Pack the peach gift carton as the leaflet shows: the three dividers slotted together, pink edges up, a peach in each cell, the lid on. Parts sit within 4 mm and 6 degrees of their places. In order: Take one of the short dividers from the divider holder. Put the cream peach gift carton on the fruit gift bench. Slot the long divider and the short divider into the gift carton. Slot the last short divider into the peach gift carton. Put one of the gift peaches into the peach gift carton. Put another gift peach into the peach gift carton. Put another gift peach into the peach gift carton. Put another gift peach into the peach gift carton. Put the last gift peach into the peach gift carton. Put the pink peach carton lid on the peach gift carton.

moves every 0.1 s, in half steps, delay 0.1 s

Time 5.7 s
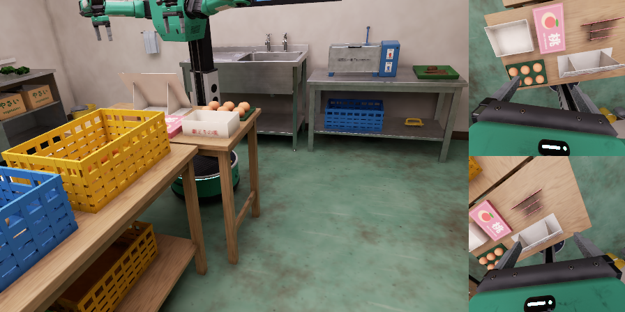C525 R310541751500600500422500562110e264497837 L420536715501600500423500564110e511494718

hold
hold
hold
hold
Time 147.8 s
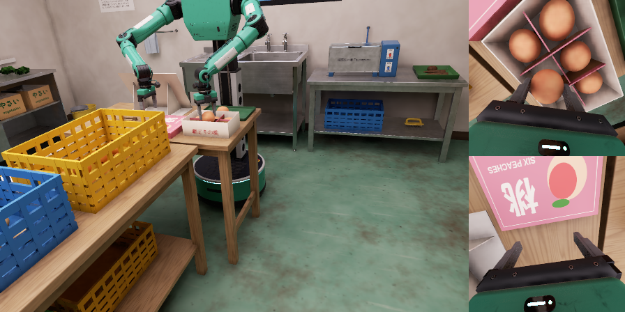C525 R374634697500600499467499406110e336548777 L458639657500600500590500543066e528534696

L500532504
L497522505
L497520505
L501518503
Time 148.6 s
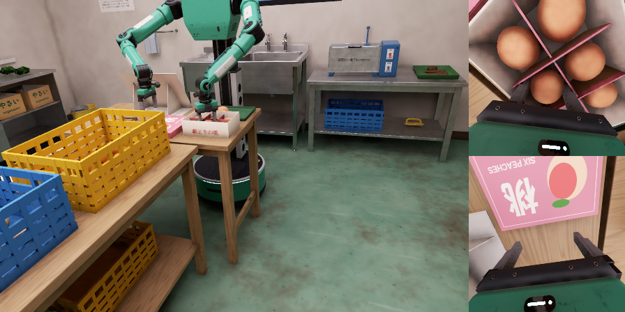C525 R374634697500600499467499406110e336548777 L458648658500600500590500543066e524540698

L501498503500500500507
hold
L501498503
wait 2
L501478503
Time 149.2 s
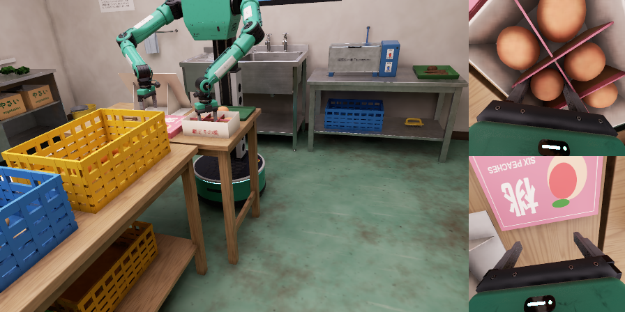C525 R374634697500600499467499406110e336548777 L458648658500600500590500543073e524541698

L501454503
L502424501e519454485
L503408508e526442484
L508410533e539442488
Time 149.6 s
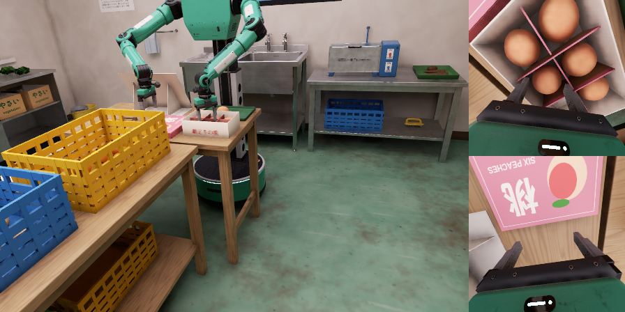C525 R374634697500600499467499406110e336548777 L458637658500600500590500543073e530531695

L517432564500500500507
L525470589
L529504604
L532522610e532506507
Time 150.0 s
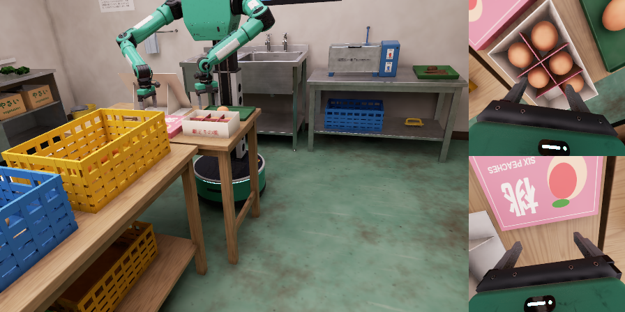C525 R374634697500600499467499406110e336548777 L462626672500600499590500543080e541524695

L530524609e528506507
L529522608e525510508
L529522611
L530520609
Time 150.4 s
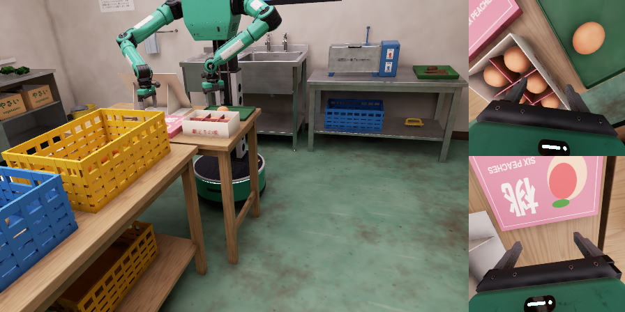C525 R374634697500600499467499406110e336548777 L469631696500600500590500543080e548526697

L529520606
L525518593
L521516578503500499500e505520507
L514512556e501512503
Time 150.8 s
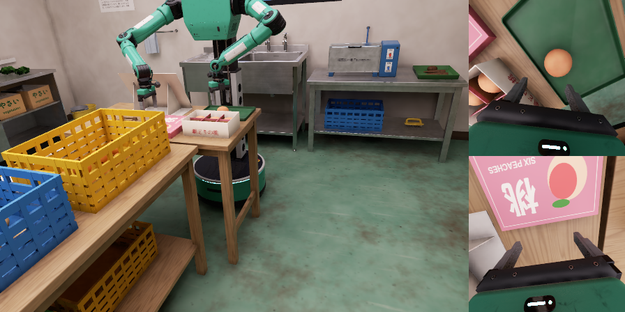C525 R375634697500600499467499406110e336548777 L475635716500600500590500543080e552531699

L509506536
L504502518
hold
hold
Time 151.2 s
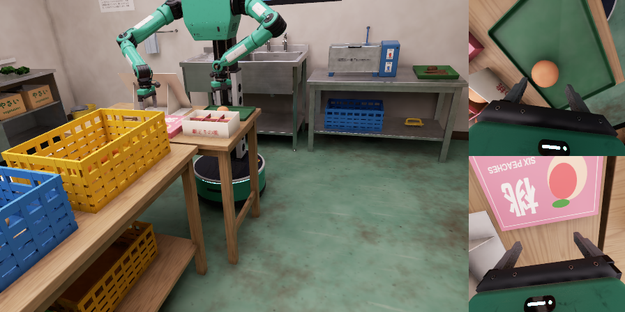C525 R374634697500600499467499406110e336548777 L477637723500600501590500543080e552533700

hold
hold
L494514504
L490532506497500501500
L492548507
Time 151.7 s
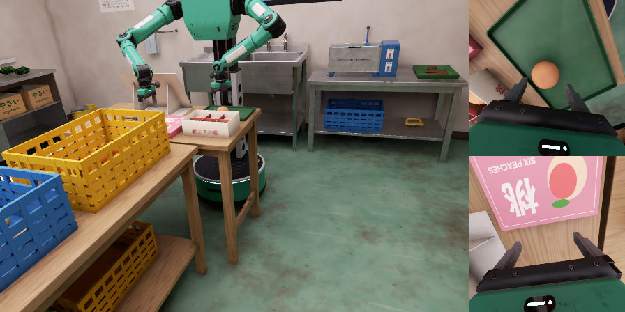C525 R374634697500600499467499406110e336548777 L475640723500600500590500543080e550535700

L496554503
L498542504
L501524503500500500496
L502512501
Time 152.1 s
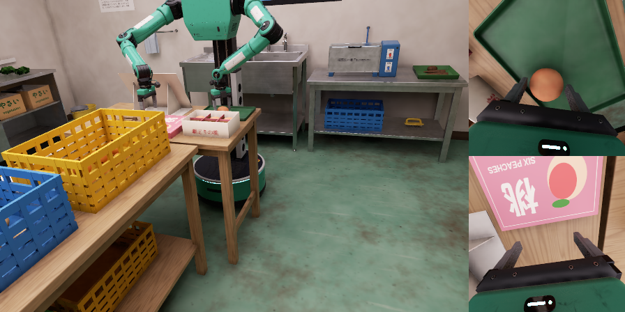C525 R374634697500600499467499406110e336548777 L475650723500600500590500543077e547541701

L501506503500500500496
L501502503499500502496
L501498503499500502496
L502498501500500500496
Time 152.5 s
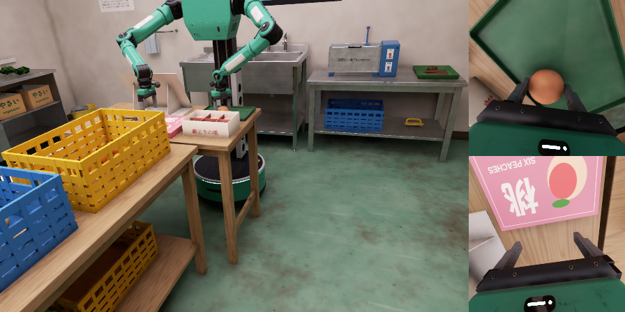C525 R374634697500600499467499406110e336548777 L475651723499600500590501543070e548542701

L500498500500500500496
hold
L499498502500500500496
L501498503500500500505
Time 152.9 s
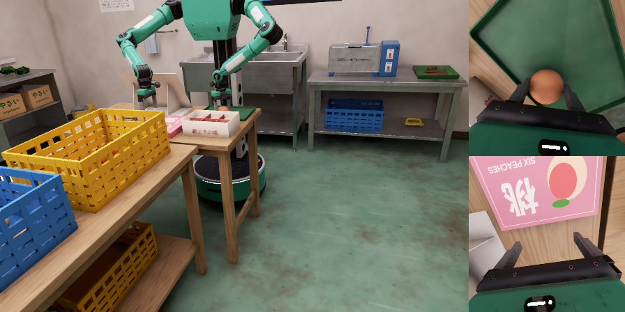C525 R374634697500600499467499406110e336548777 L475651723500600500590500543067e547542701

hold
L501494503500500500505
L501480503
L499462502
L500436500
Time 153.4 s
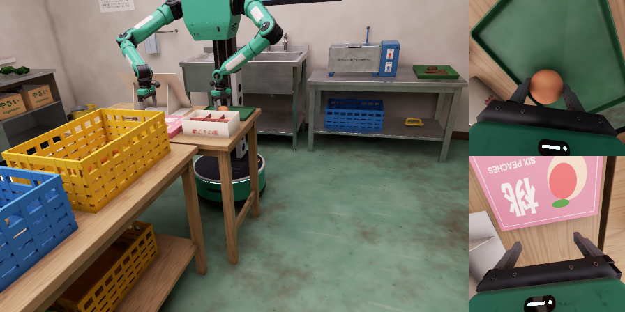C525 R374634697500600499467499406110e336548777 L475648723500600500590500543066e549540701

L500414496e515446487
L501408476500500500505e520436487
L502418452e521436490
L505446424
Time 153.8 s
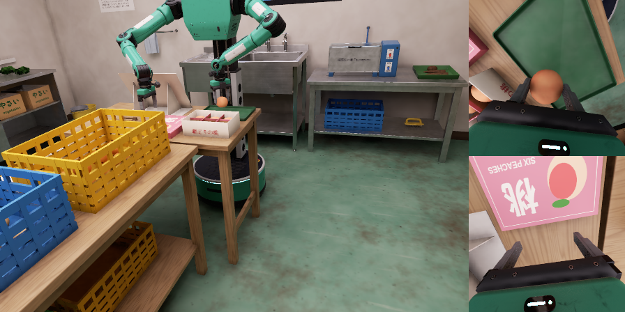C525 R374634697500600499467499406110e336548777 L475631720499600500590500543066e553527699

L507474405
L508492399
L507496396
L509498397
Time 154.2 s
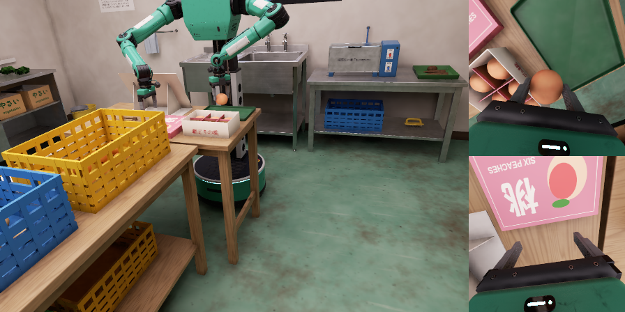C525 R375634697500600499467499406110e336548777 L476626699500600501590500543065e556522698

L508498399e487490494
L506498398
L506496398
L507498401
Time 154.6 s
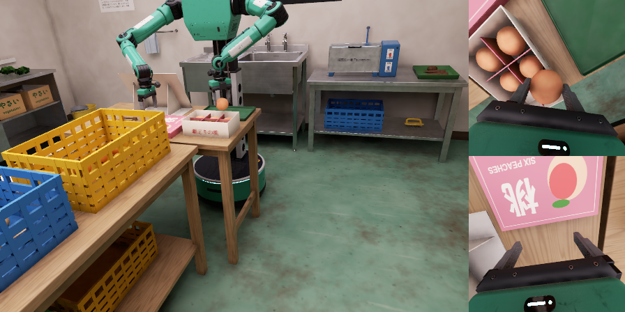C525 R375634697500600499467499406110e336548777 L477626676500600501590500543065e553521697

L507498405
L506498416e464510491
L505498433
L503496454498502499500
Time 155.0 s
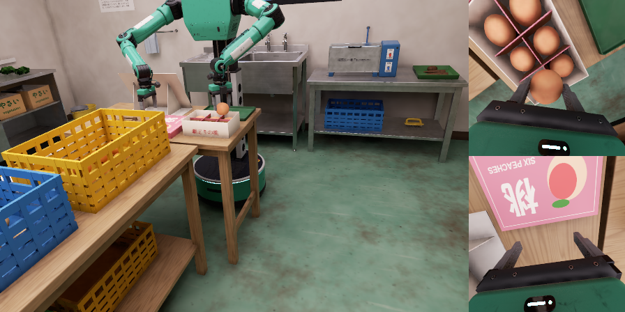C525 R375634697500600499467499406110e336548777 L478627657500600501590500543065e547523696

L502496474
L504496488
hold
hold
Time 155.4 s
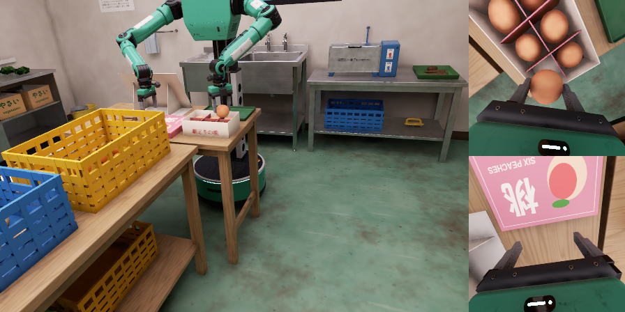C525 R375634697500600499467499406110e336548777 L478627651500600500591500542065e546524696

hold
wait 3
L498496504
hold
hold
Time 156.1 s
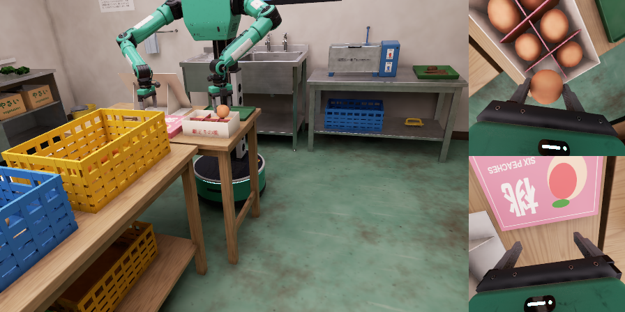C525 R375634697500600499467499406110e336548777 L478627651500600500591500542065e546524696

hold
L500512500
L498530499
L498544499
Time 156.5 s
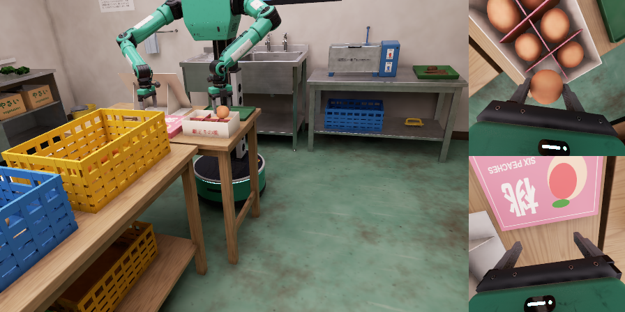C525 R375634697500600499467499406110e336548777 L478630651500600501591500542065e544526696

L498550499
L499550502e470532503
L500542504
L497530505
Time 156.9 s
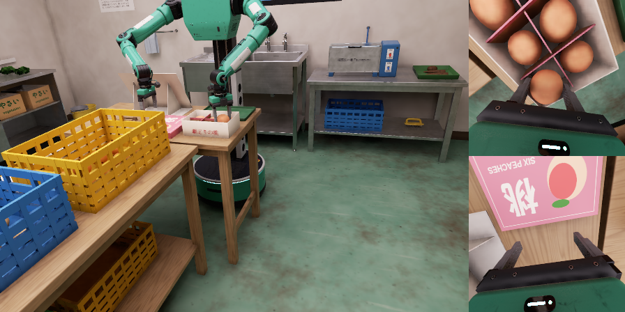C525 R374634697500600499467499406110e336548777 L478641650500600501591500542065e540533697

L496522507
L496518503
L500520504
L501516503
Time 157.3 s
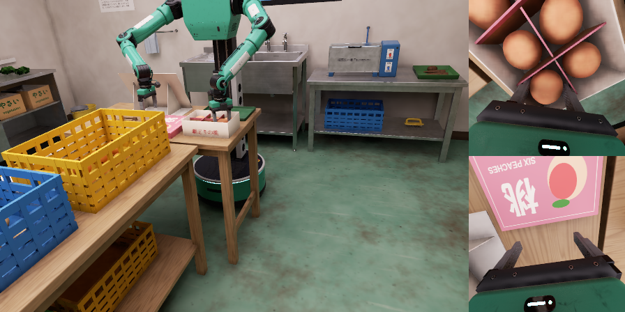C525 R375634697500600499467499406110e336548777 L477647651500600501591500542065e537537698

L502506501
L501500503
L501498503500498500510
L501498503500498500507
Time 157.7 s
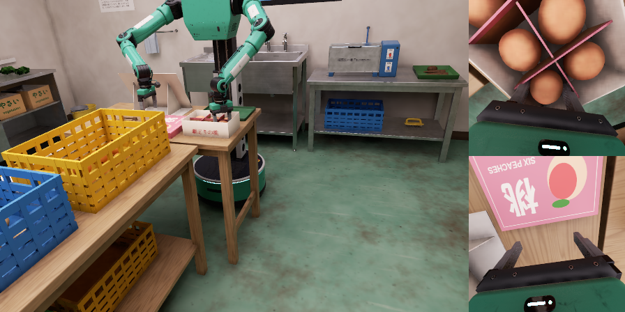C525 R375634697500600499467499406110e336548777 L477648651500600501590500543066e537538698

hold
hold
hold
hold
L498480504
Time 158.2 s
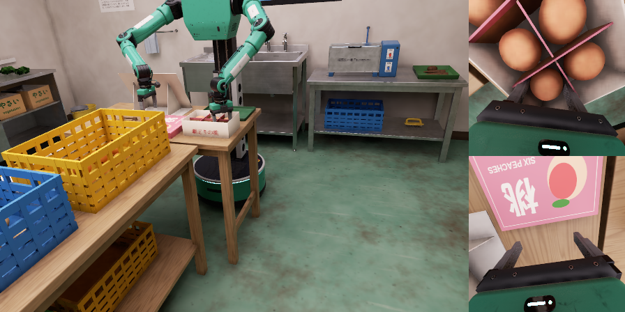C525 R374634697500600499467499406110e336548777 L477648651500600501590500543072e537538698

L498456504
L499426502e519454489
L496408503500498500500e520444487
L475410514500490500500e507450490
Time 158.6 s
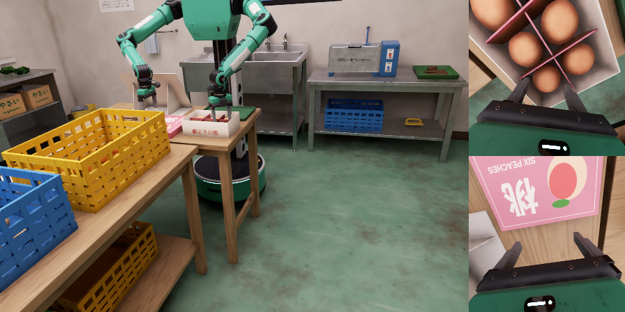C525 R375634697500600499467499406110e336548777 L477635651500600500590500543072e542529696

L450428529500478500538e487466491
L429464538500470500500e462488490
L420496543501466498500e444508492
L417512546503464499500e436518495
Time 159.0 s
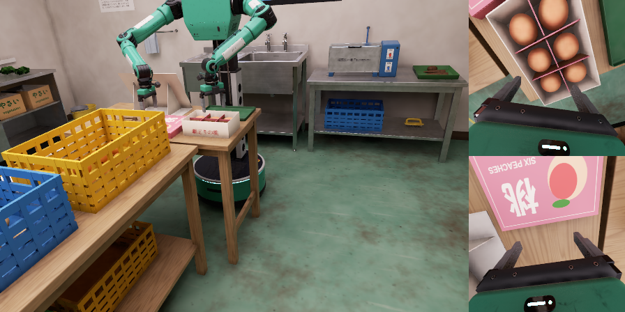C525 R375634697500600499467499406110e336548777 L463626658500600500579500561110e536524694

L415514545502462501500e434520498
L416518547500462500500e432520502
L416516547499462502500e425524503
L419516545499464502500e428524506
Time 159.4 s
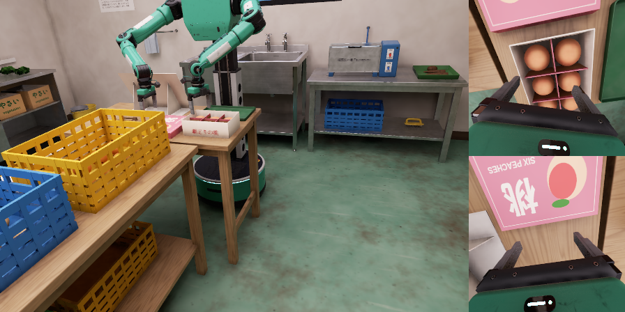C525 R374634697500600499467499406110e336548777 L445630668500600501559500581110e522528694

L420516543500466500500e426524510
L431516539500468500500
L444514532500474500500
L462510523499482502500
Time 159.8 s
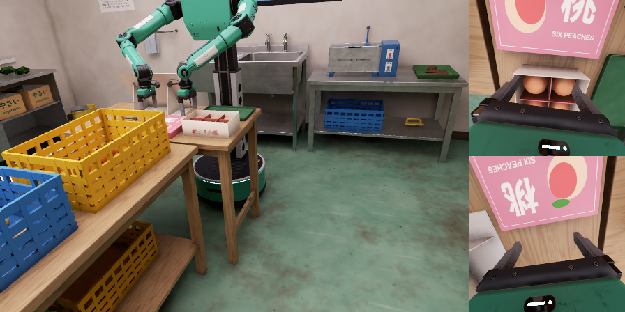C525 R374634697500600499467499406110e336548777 L430634676500600501539499592110e509532696

L476506517499490502500
L490500506500494500500
L499498502500498500500
hold
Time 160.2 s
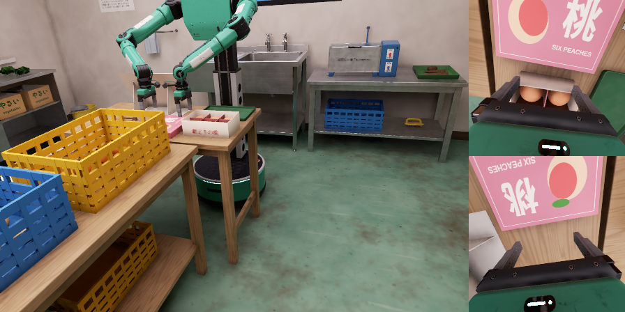C525 R374634697500600499467499406110e336548777 L427635678500600501533500594110e506534697

hold
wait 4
L504496502
hold
hold
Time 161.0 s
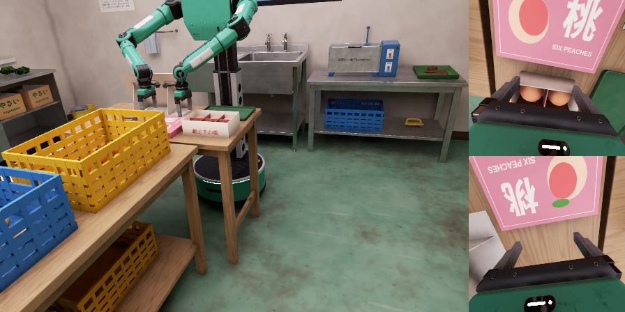C525 R374634697500600499467499406110e336548777 L427634678500600500534500594110e507533697

hold
R500514500 L499514502
R499532497 L497532501
R499548497 L496548503
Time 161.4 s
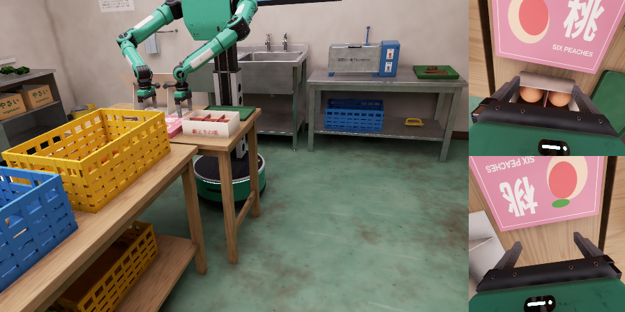C525 R374637696500600499467499406110e337549776 L426638678500600500534500594110e505536698

R499556497502500501500 L496556503500502500500e470538519
R502560496 L495560502e464540522
R502560496500500500500 L495558502498500499500
R505554498 L495554506
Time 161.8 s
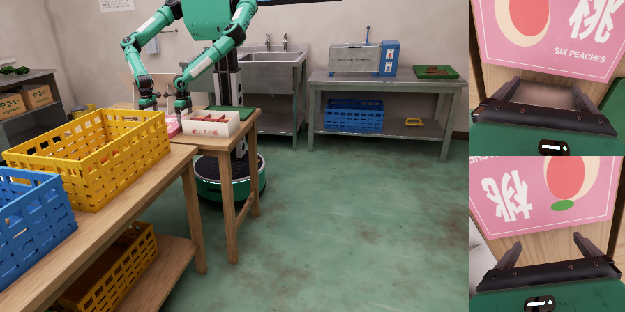C525 R374650695500600501467501406110e344556774 L425651678500600501534499594110e499544702

R510544498 L492544507
R514526498 L490524506
R515508496 L487508507
R510498498
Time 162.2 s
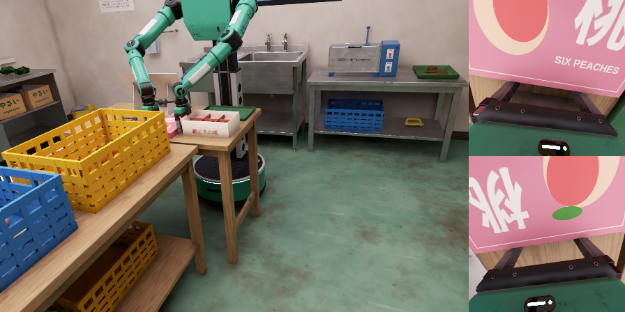C525 R376657694500600501467500406110e348559773 L423657678500600500534500594110e495549706

hold
L496498504
hold
R509496500 L496496504
R510486498 L494486504
R512470499 L493470505
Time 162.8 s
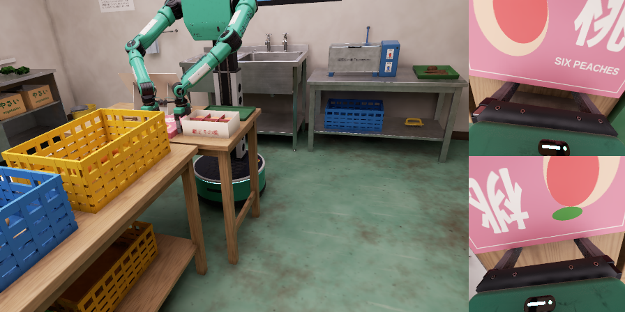C525 R376656694499600501467500406110e348559773 L423657678501600500534500594110e495549706

R512448499 L493448505
R512432499e478466496 L493432505e511456479
R512420499 L492420507e512448477
R507416499499496497500 L488414510501496503500e515450479
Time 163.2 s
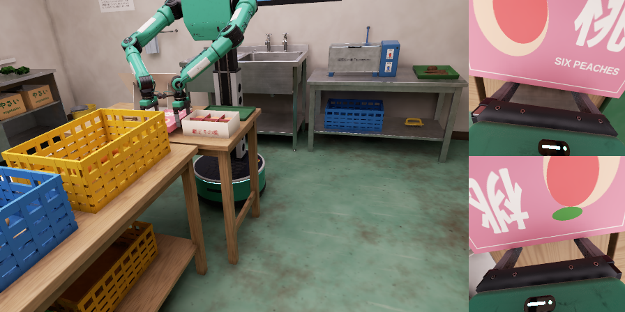C525 R376644694499600500467500406110e342552773 L423644678501600500534500594110e499540701

R495418493499488497500 L482416518501488503500e506456483
R483424489501480498500 L471424526502480501500e494460490
R471438486501472498500 L462438535502472501500
R464454482501466498500 L454452542501468503500
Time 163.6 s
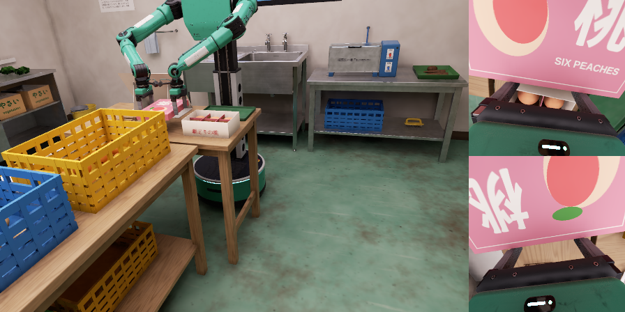C525 R370629692499600500479500402110e336544774 L419630683501600500522500598110e500531698

R465466480501466498500 L452462543499466502500
R469472482501466498500 L451470540499466502500
R474478485501470498500 L454476538501470503500
R481482488501474498500 L460480531501474503500
